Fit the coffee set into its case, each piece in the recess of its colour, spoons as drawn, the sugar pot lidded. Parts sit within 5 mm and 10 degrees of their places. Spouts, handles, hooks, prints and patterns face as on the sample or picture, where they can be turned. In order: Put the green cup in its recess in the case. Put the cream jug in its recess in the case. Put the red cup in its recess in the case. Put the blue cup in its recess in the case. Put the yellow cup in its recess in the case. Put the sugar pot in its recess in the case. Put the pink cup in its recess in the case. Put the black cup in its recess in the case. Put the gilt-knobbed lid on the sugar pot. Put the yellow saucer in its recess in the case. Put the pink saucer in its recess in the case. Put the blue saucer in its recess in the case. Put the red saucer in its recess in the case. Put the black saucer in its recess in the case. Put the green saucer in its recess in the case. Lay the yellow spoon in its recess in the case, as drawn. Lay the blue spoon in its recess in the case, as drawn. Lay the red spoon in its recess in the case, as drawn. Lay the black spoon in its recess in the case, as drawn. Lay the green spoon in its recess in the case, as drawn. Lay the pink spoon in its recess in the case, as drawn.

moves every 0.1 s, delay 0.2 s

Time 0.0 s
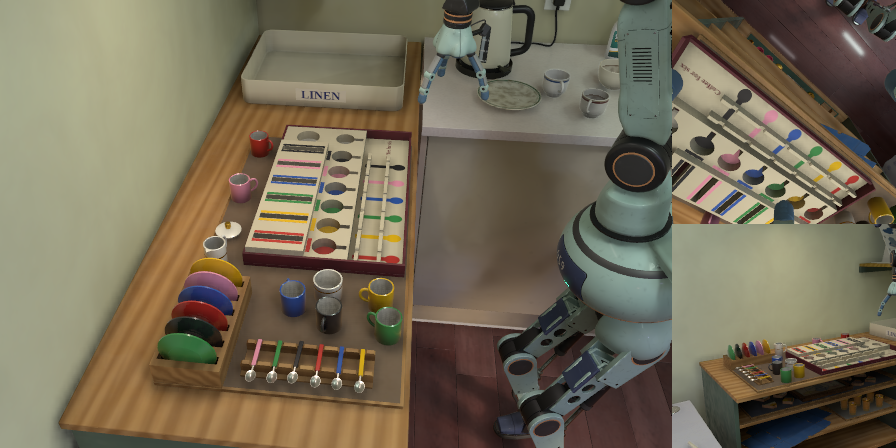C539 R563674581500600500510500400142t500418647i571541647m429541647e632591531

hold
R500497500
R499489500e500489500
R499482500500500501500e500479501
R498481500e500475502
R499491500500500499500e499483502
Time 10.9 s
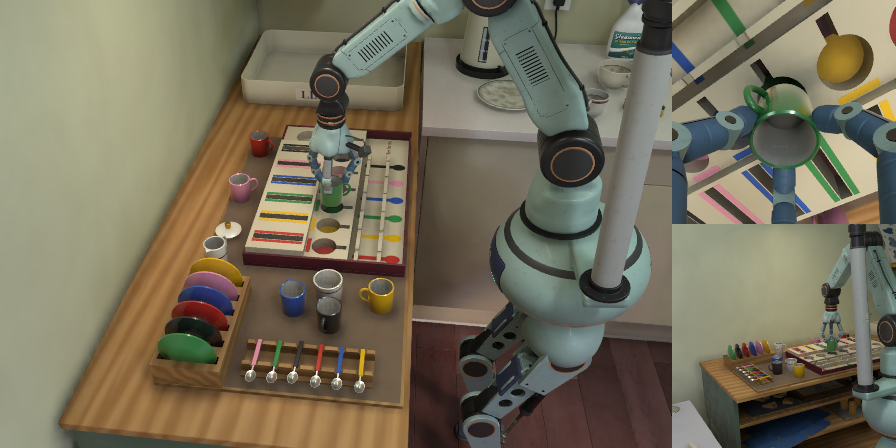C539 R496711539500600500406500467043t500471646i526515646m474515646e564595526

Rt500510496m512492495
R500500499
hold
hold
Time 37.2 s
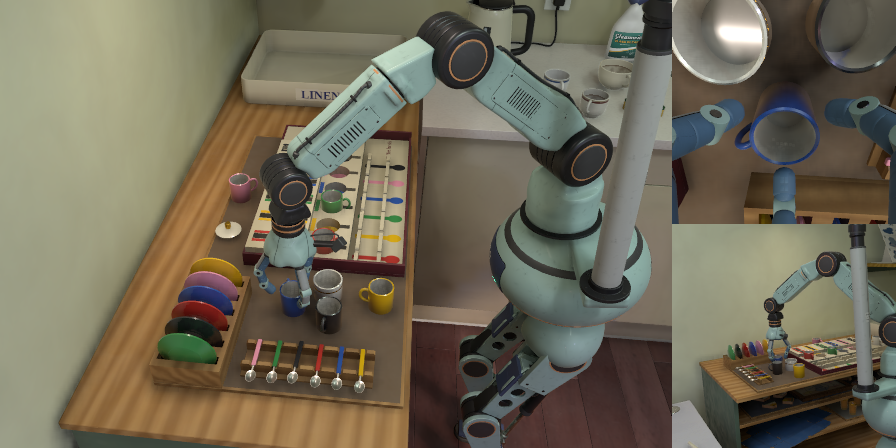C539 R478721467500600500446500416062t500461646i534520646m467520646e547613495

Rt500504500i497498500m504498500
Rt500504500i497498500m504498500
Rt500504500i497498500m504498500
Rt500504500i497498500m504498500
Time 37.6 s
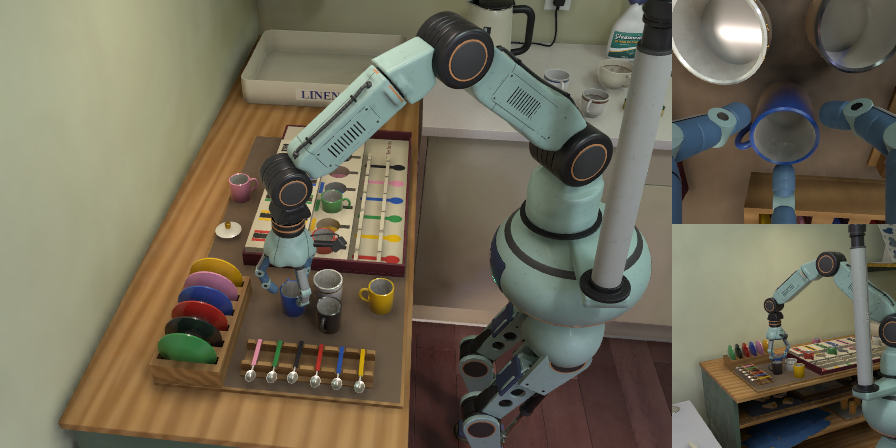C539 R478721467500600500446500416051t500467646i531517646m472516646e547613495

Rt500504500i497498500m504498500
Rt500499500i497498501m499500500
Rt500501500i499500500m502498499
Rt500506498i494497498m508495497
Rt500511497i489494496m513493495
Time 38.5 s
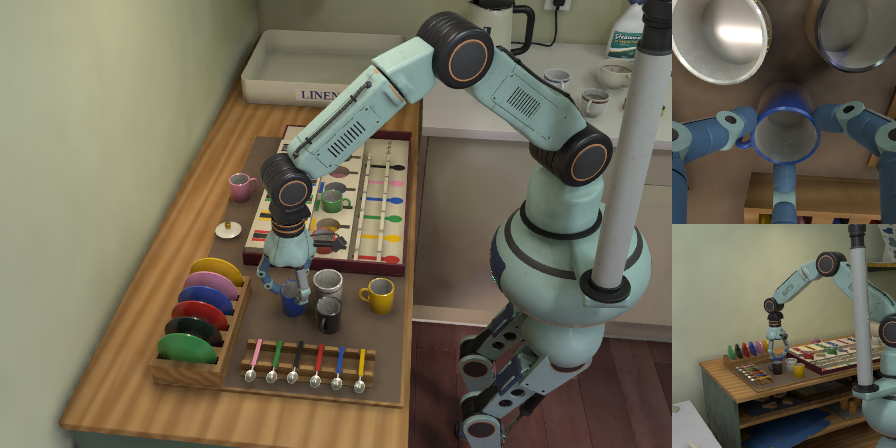C539 R478720467500600500446500416043t500471646i527516646m475515646e548612495

R504459516500510500500
R507460532500520500500
R511470547500529500500
R513484557500536500500
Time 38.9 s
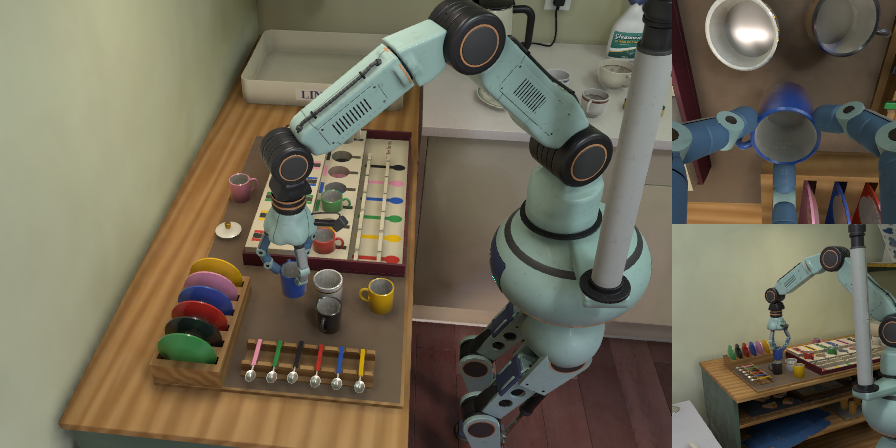C539 R479705472500600500437500422043t500471646i527516646m475515646e555603501

R514494562500540499500
R515499563500541499500
R515500563500540500500
R514500563501540500500
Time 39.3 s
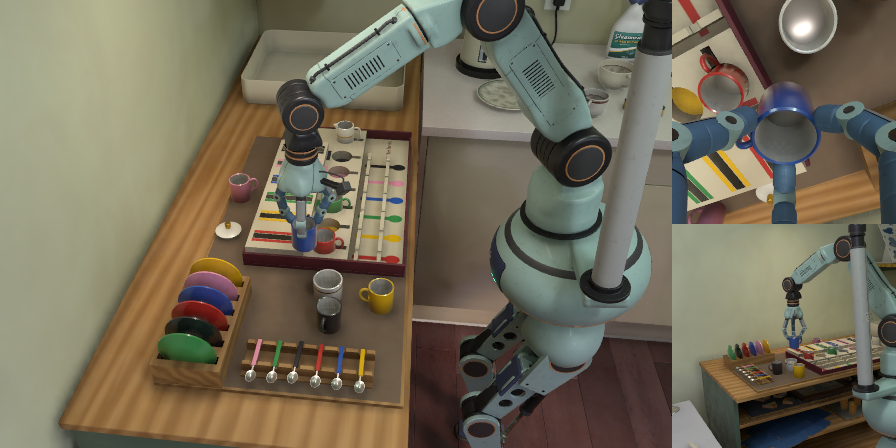C539 R485699497500600500406500467043t500471646i527516646m475515646e562596512

R515500563501540500500
R514500562501540500500
R514500563501540500500
R514500562500540499500
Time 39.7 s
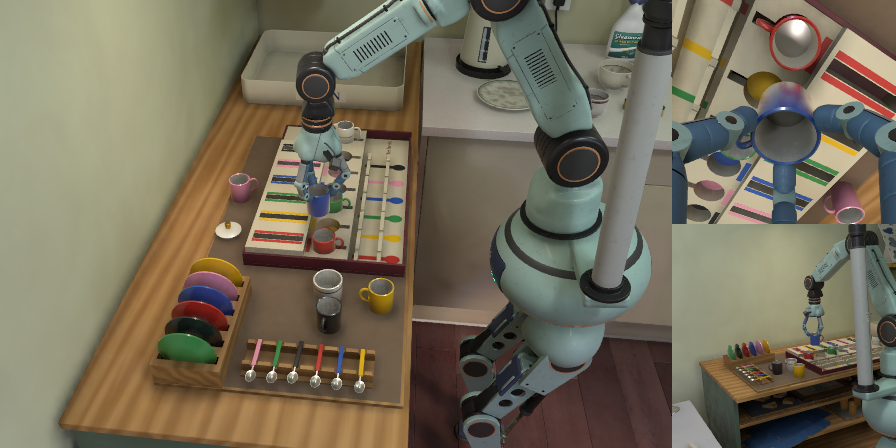C539 R491699524499600500404499527043t500471646i527516646m475515646e568593522

R513500556500536500500
R511502547501530500500
R507511531501520500500
R503524515501510499500i488492495
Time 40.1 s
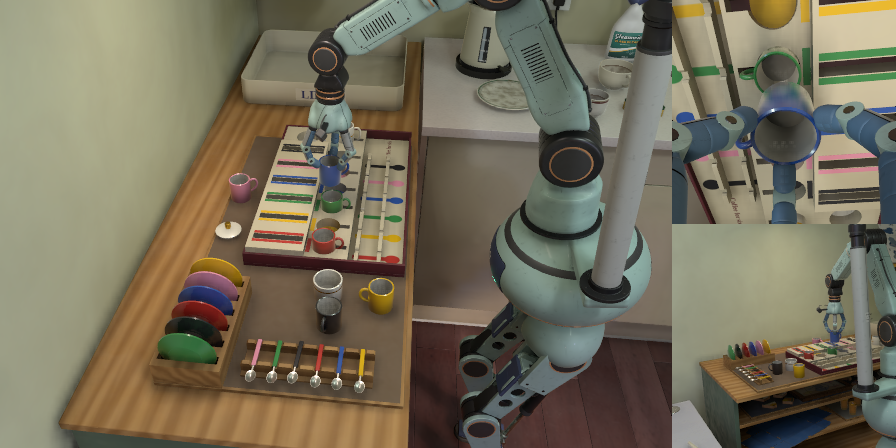C539 R497699550499600499433500575043t500471646i527516646m475515646e570592530

R501529505501504499500
R500523501
R500513500
hold
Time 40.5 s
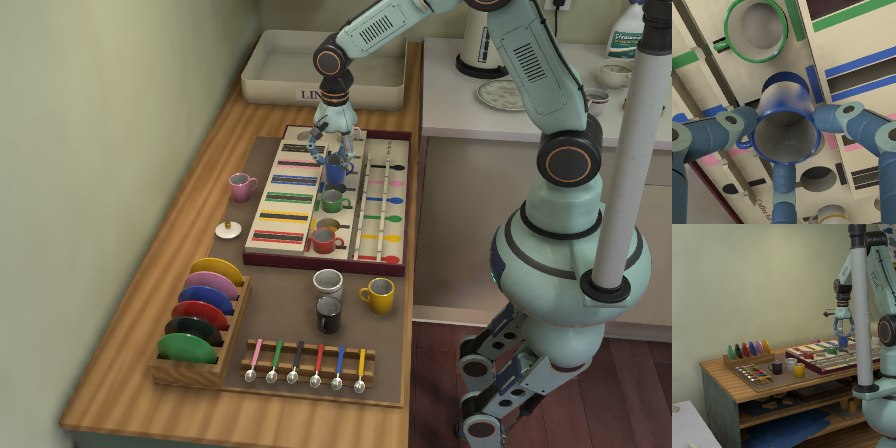C539 R498709556501600500445500584043t500471646i527515646m475515646e565596533

R500501500
hold
hold
R500501500
R501503500499499500500
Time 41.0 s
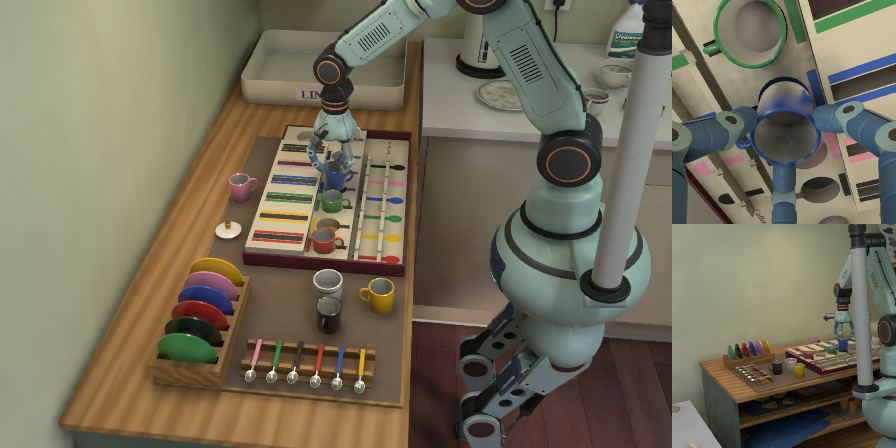C539 R498711556500600500445500584043t500471646i527515646m475515646e564596533

R501505500499498499500
R500505500
R499505500
R500505500
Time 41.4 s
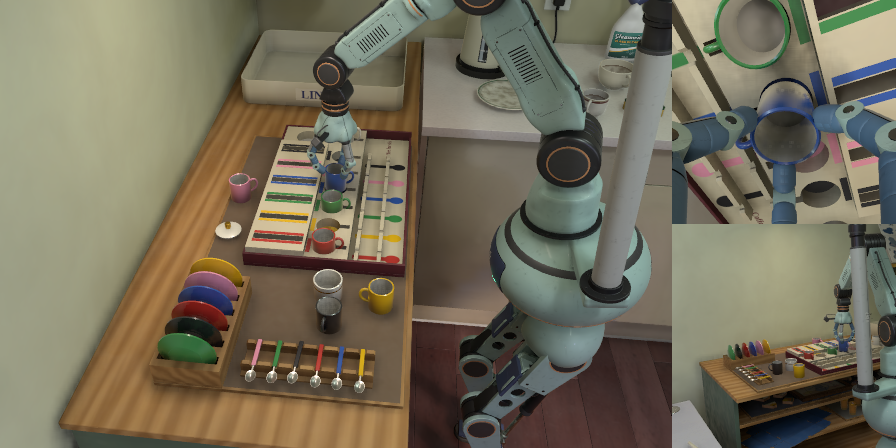C539 R499713556501600499444501583043t500471646i527515646m475515646e563597533

R500506500
R500505500
R500505500
R500505500
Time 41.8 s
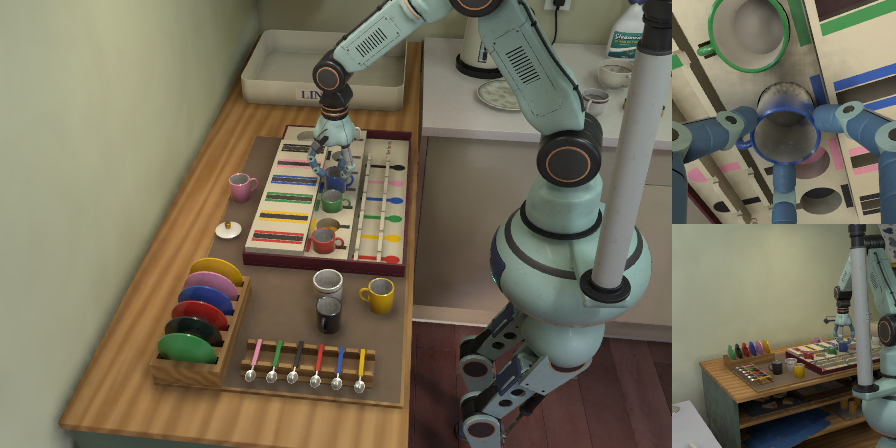C539 R499716556501600499444501583043t500471646i527515646m475515646e562598534

R500506500
R500505500
R500505500
R500505500
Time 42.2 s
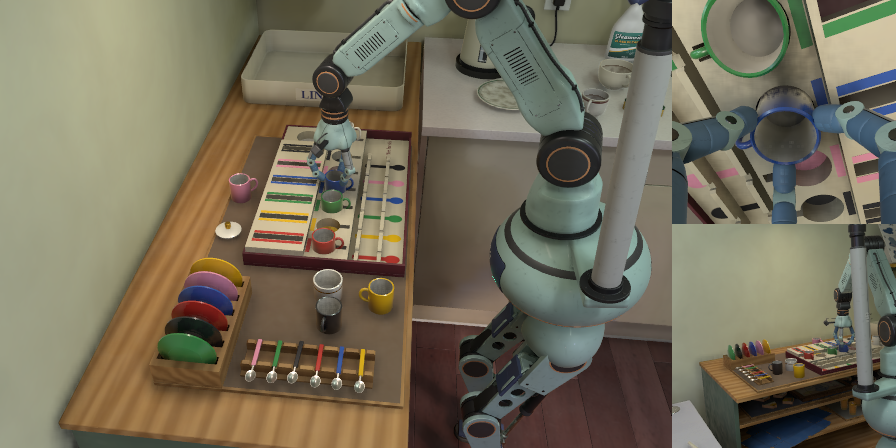C539 R499718556501600499444501583043t500471646i527515646m475515646e561599534

R500504500
hold
hold
R500502500t500505498i494496498m506496498
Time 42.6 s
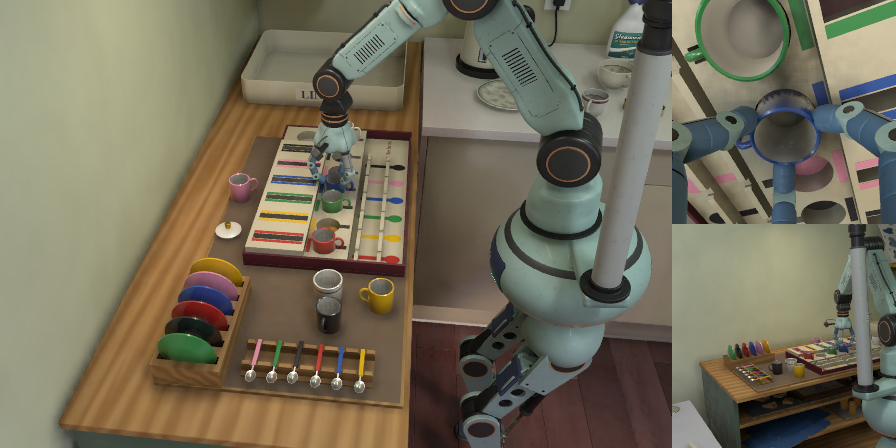C539 R499719556501600499444501583043t500471646i527515646m475515646e560599535

Rt500499500i499500500m501500500
R500501500t500498500i502501500m498501500
R500499500t500496500i503502500m497502500
R500494500t500496500i504502500m496502500
R501488498
R502481492500503500500t500497500i501501500m497501500
R504477483500506500500m498501500
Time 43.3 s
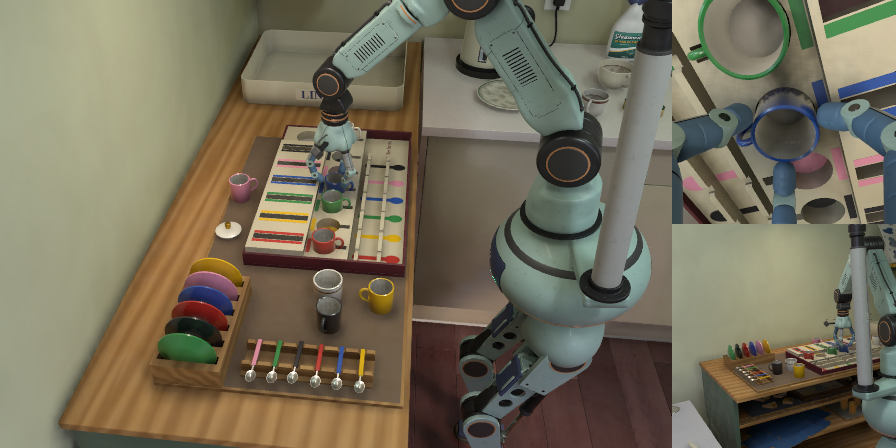C539 R499717556501600499444501583053t500466646i531518646m471517646e561598534

R508484468500510500500
R512494454500514500500
R513499445500517500500i500500501
R514500442500518500500
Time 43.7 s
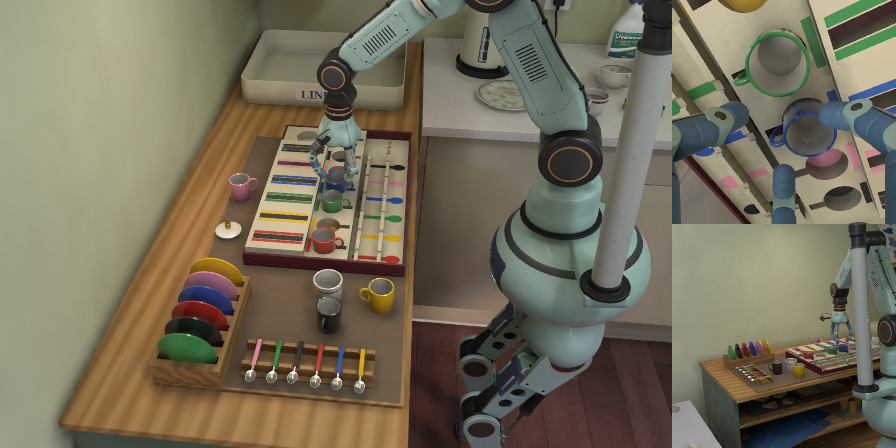C539 R502710543501600500456501590056t500464646i531518646m469518646e568593527

R515500441500518500500
R515500441500519500500
R514500441500519500500
R514501440499519500500
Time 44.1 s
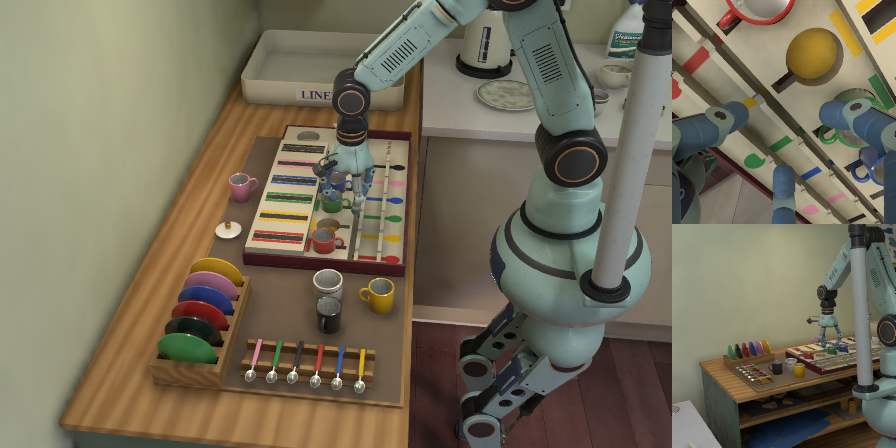C539 R508710517500600501482499598056t500464646i531518647m469518646e573589518

R514500441499518500500
R515500440499519500500
R514500441499519501500
R513502443499518500500
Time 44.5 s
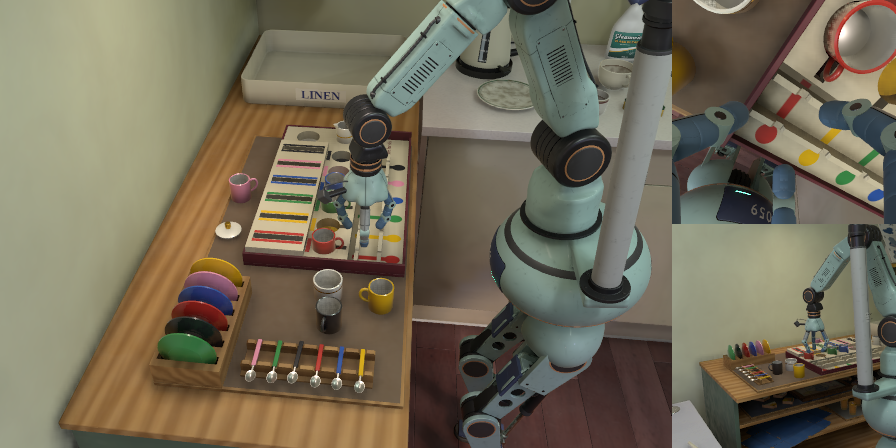C539 R515710492500600501510499599056t500464646i531518647m469518646e576588510

R511507452499515500500
R508513464499511500500
R505515478499507500500
R502514490
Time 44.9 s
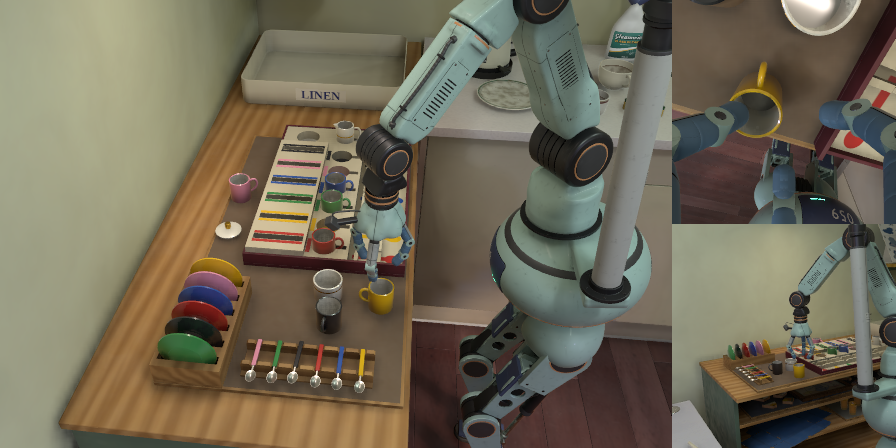C539 R520713471500600501532499595056t500464646i531518647m469518646e575590502

R501508498499501500500
hold
hold
hold
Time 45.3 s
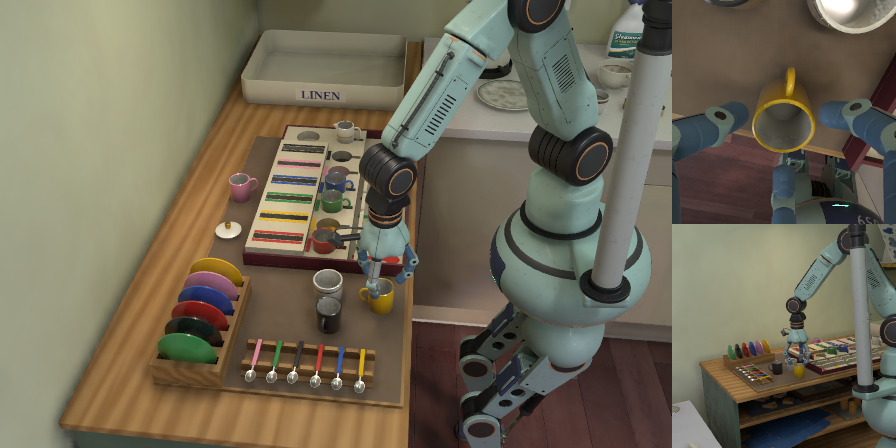C539 R521717468500600500535500594056t500464646i531518647m469518646e573592500

Rt500496501i503502500m496502501
R500501500
R500504500500498500500t500497500m497502500
R501507500
R501509500500498500500
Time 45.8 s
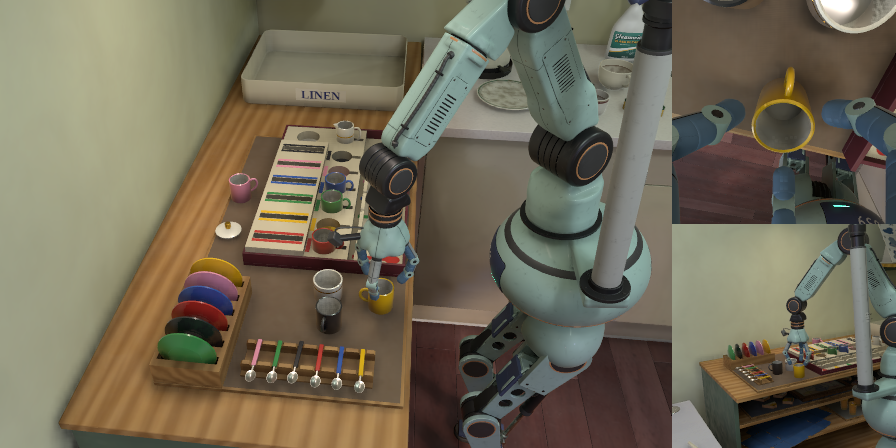C539 R521718468500600500534500594063t500460647i534520647m466520647e572592500

R501510500
hold
hold
R500500500
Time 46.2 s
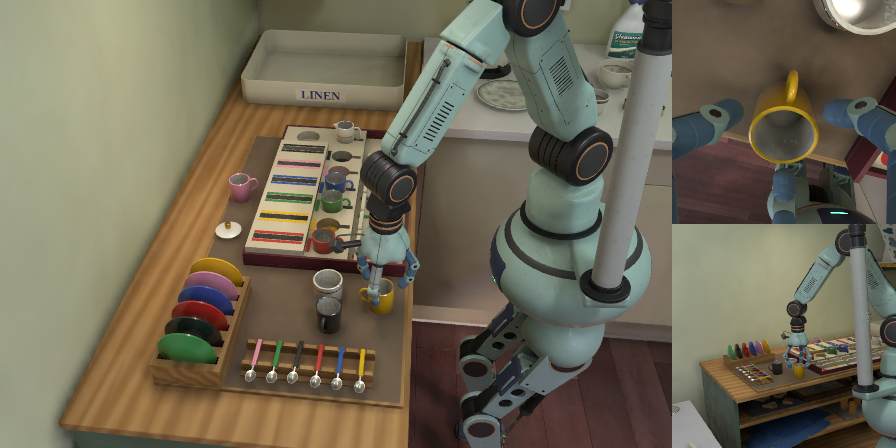C539 R521721468500600500532500595064t500460646i534520647m465520646e570593499

hold
Rt500505500i495497500m504498500
hold
Rt500505500m504498500
Rt500505500i495497500m504497500
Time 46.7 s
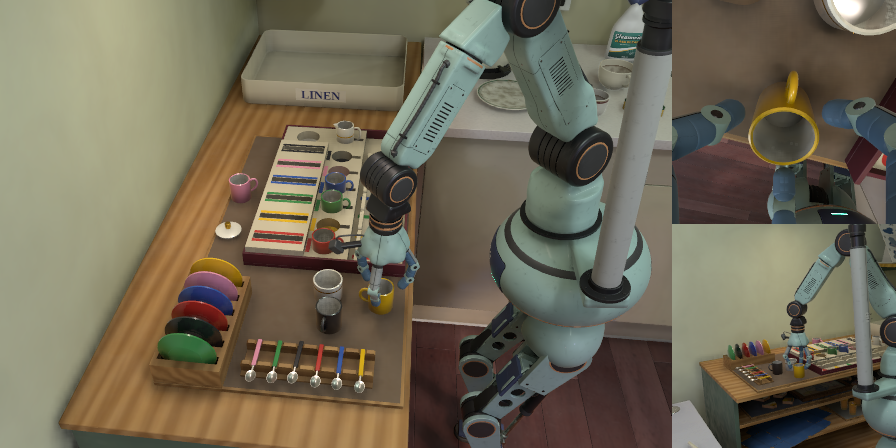C539 R521721468500600500532500595057t500464646i531518647m468519646e570593499

Rt500505500i495497500m504497500
Rt500505500m504498500
Rt500505500i498499500m504498500
Rt500499500i500500499m504498500
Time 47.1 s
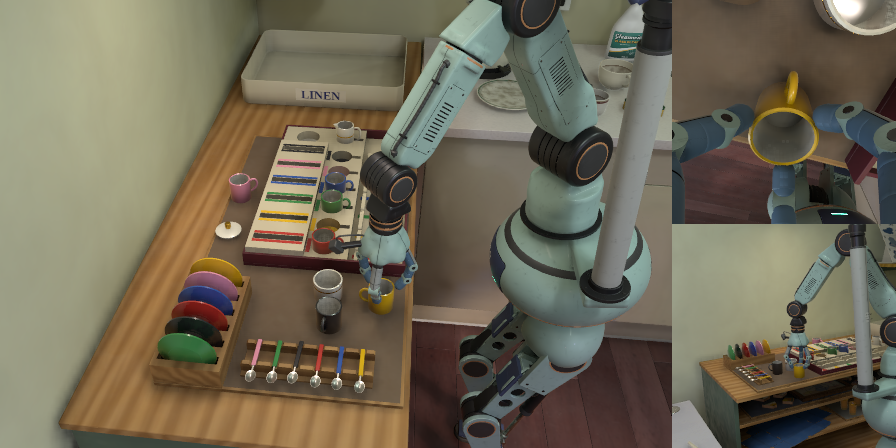C539 R521721468500600500532500595047t500469647i526516647m472516646e570593499

Rt500502499i495497498m503498499
Rt500507497i490493496m508495497
Rt500512496i485491494m512493495
Rt500512496m513493495
R500499500500499500500
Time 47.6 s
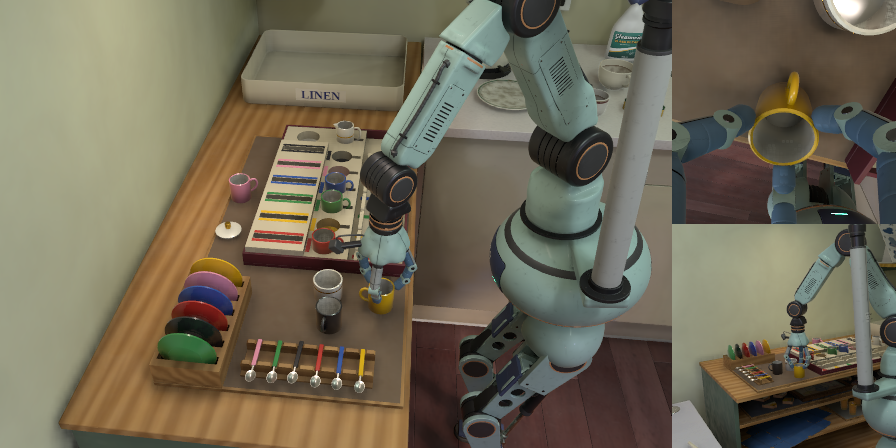C539 R521721468500600500532500595044t500470646i525515646m474515646e570593499

R499494502500497500500
R497486504500493500500i486491495
R494474511500482500500
R491463519500470500500
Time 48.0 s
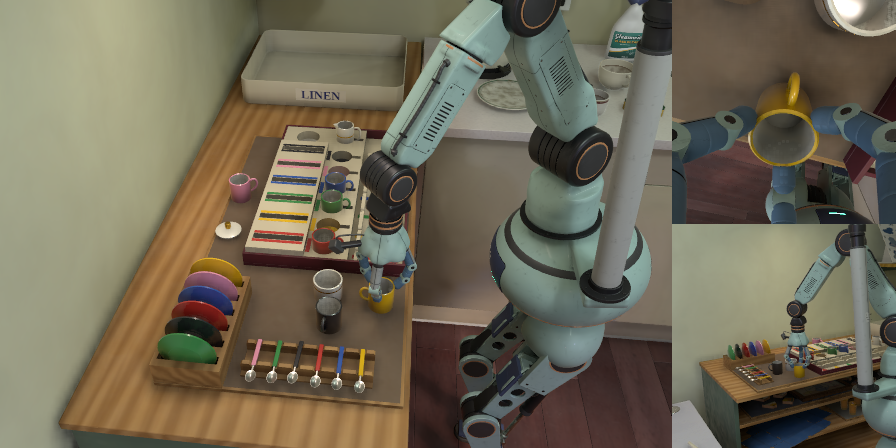C539 R521719469500600500529500596043t500470646i525515646m474515646e572592501

R488459525501460500500
R487464528501454499500
R485476530501451499500
R485489530500451500500
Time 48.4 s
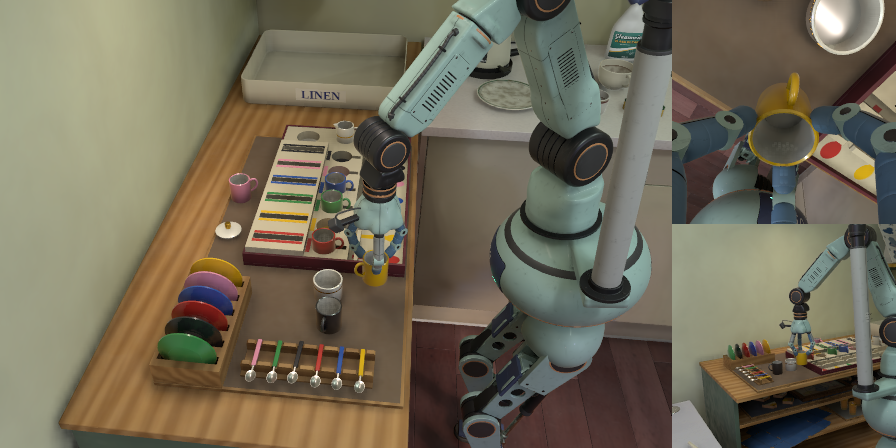C539 R516704478499600500481500598043t500470646i525515646m474515646e580587508

R485497530500451500500
R485499530501450500500
R485500530501451500500
R485500530500451500500
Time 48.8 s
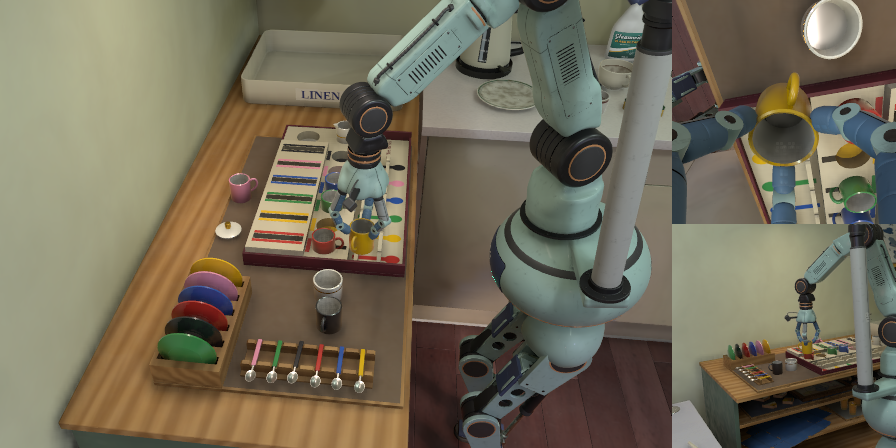C539 R510699491500600500420500560043t500470646i525515646m474515646e579587512

R485500530500450500500
R485500530501450500500
R485500529501451500500
R485501529501451500500
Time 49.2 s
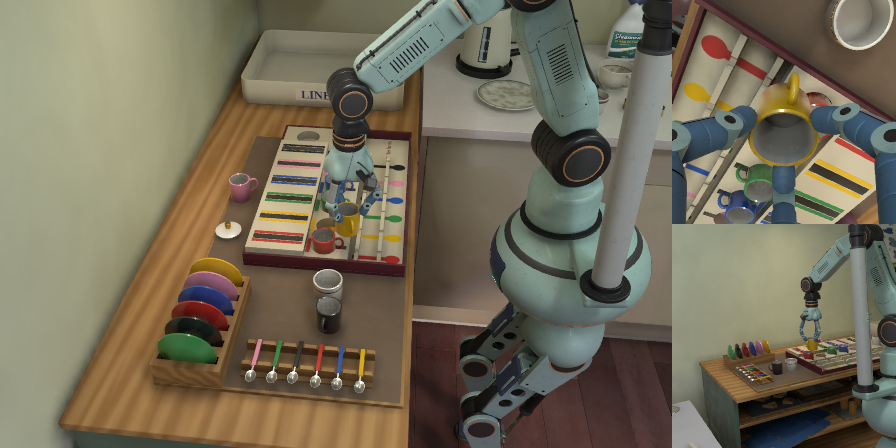C539 R503699504500600499400500490043t500470646i525515646m474515646e575589515

R486502529500453500500
R488506527500457500500
R490518520501466500500
R493528513501477500500
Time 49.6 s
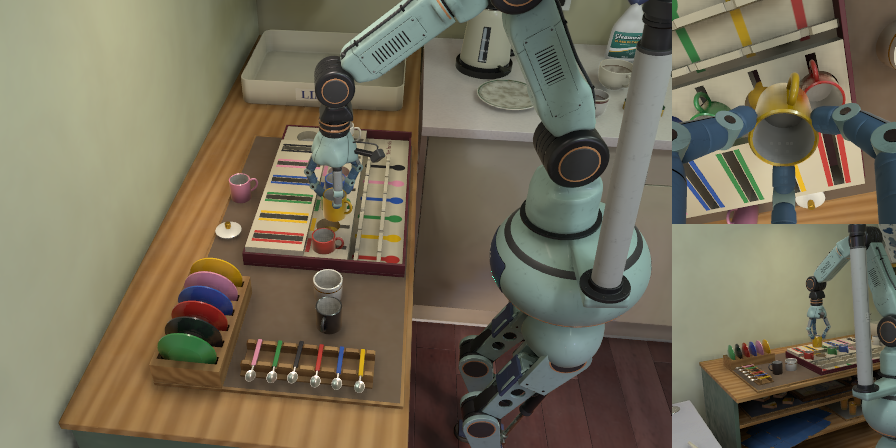C539 R497700516500600499431499428043t500470646i525515646m474515646e570591519

R496525506500488500500
R499517502500496501500
R501508500
hold
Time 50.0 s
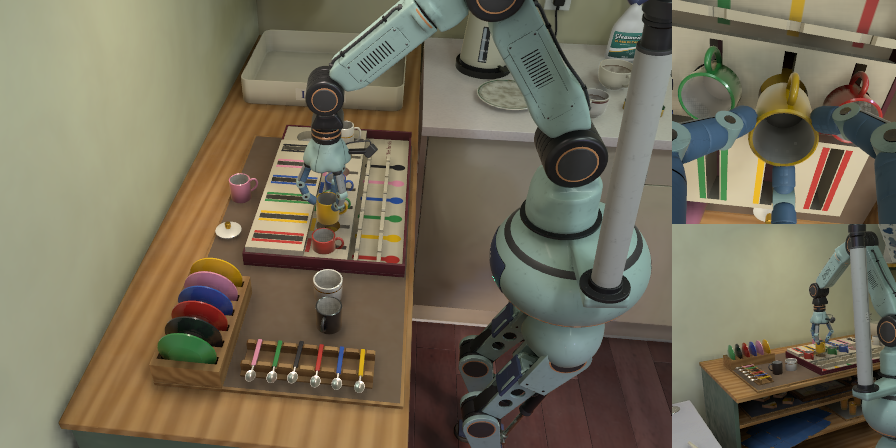C539 R494710521501600499456500410043t500470646i525515646m474515646e564595520

Ri487490495
R500500500
hold
R500502500500499500500
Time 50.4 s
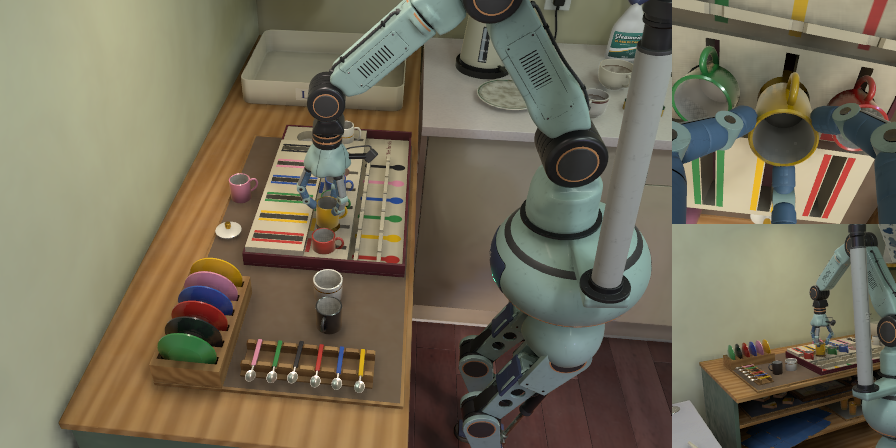C539 R494711521500600500455500411043t500470646i525515647m474515646e564595520

R501505500500498500500
R501506500
R500505500
R500505500
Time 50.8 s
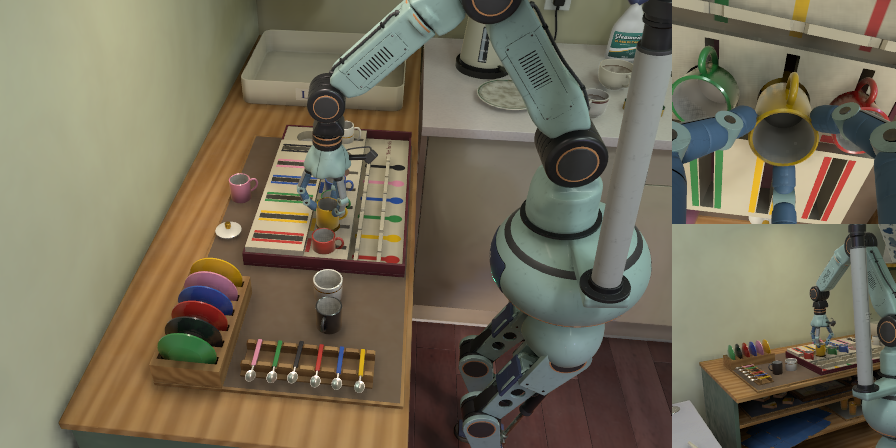C539 R495713521500600500457500410043t500470646i525514647m474515646e563595520

R500505500
R500505500
R500505500
R500505500
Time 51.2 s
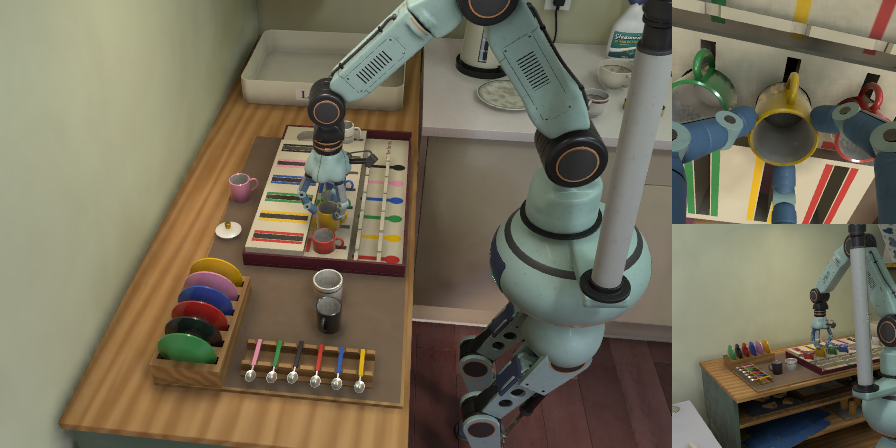C539 R495715521500600500457500410043t500470646i525514647m474515646e562596520

R500505500
R500505500
R500505500
R500505500
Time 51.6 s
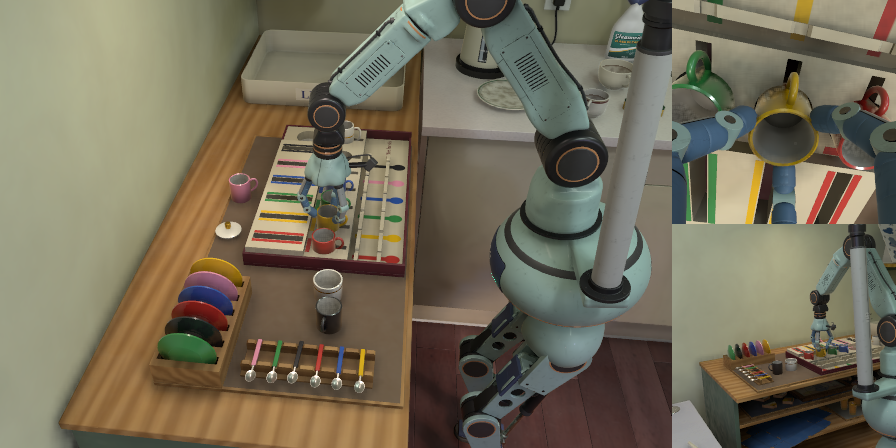C539 R495717521500600500457500410043t500470646i525514647m474515646e560597520

R500505500
Rm512492495
R500501500
hold
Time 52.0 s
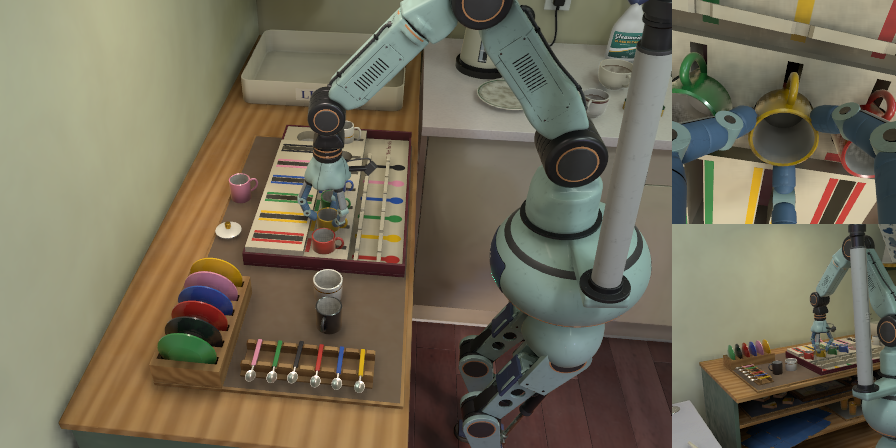C539 R495719521500600500457500410043t500470646i525514647m474515646e559598520

hold
R500502500t500506499i493495498m507496498
Rt500501500i499500500m501500500
R500501500t500498500i502501500m498501500
R500499500t500496500i504502500m496502500
R500494500t500494500i506503500m495503500
R500488498t500496500
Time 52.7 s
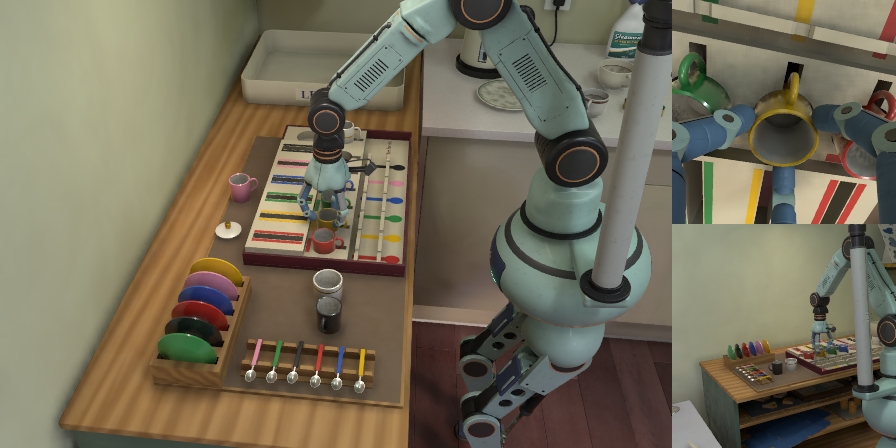C539 R495719521500600500457500410048t500468647i527516647m472516646e559598520

R500481491i503502500m498501500
R500477482500499500500
R500484467500498500500
R500494453500498500500
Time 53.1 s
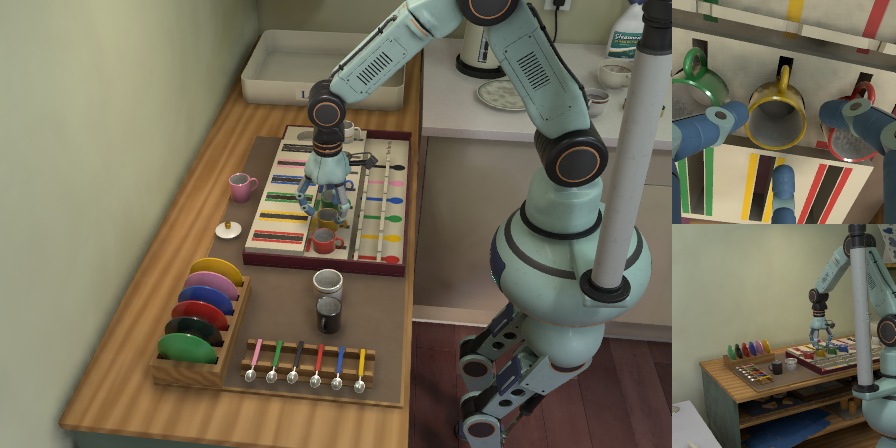C539 R495712517500600500457500410057t500464647i532518647m468518646e564595518

R499499444500498500500
R499500440500498499500
R500501442500497500500
R500503447499497500500
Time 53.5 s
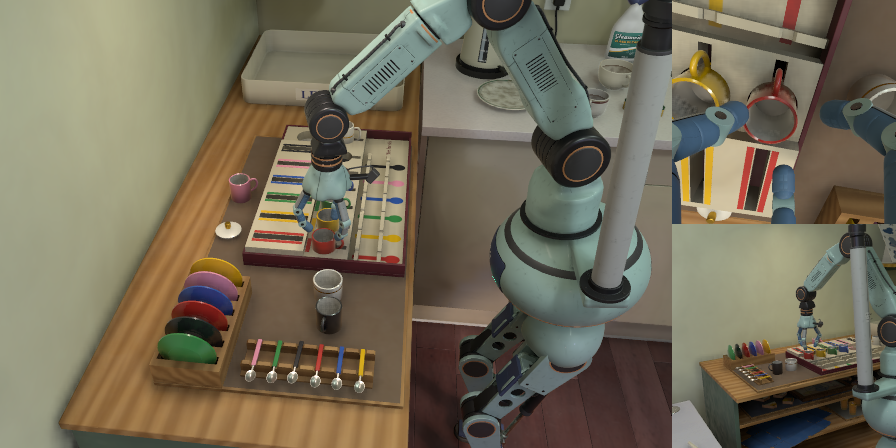C539 R495710495500600501460501408057t500464647i532518647m468518646e563596510

R500511459
R500519474499499500500
R500520487
R500515496
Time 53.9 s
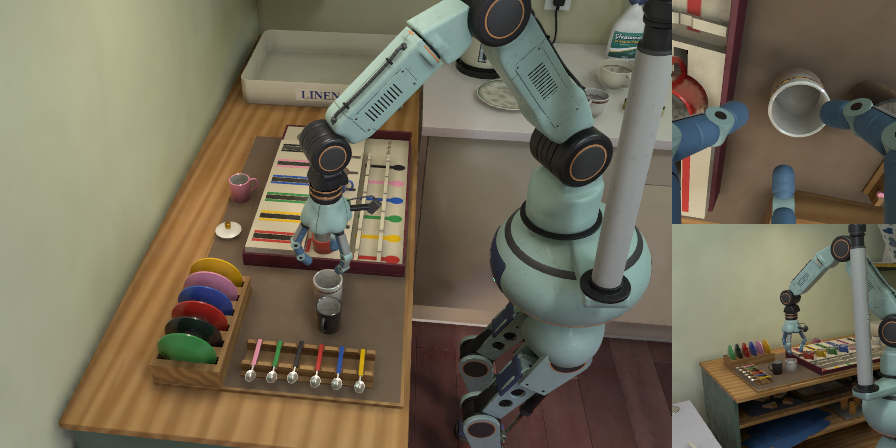C539 R495715477500600500463500407057t500464647i532518647m468518646e560599502

R500508500
hold
hold
hold
